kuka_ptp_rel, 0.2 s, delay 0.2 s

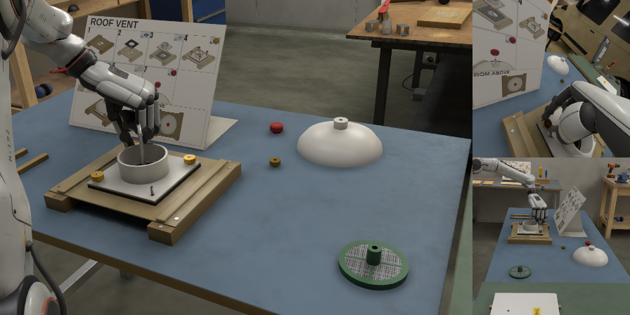R joints -39 34 79 -65 90 83, 638 289 70, 1 0 -100, 52 -86 0, 0, tips 7 52 177, 37 77 178, 9 63 98, -14 59 88, -31 58 80. Torso joints 416. Base. Camera -95 -347 526, 78 42 -47, 46 -89 -4

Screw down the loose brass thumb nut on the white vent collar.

SET_thumb({thumb_x 2.5, thumb_y -0.2, thumb_z -1.3})
SET_index({index_x -3.0, index_y 0.9, index_z -1.1})
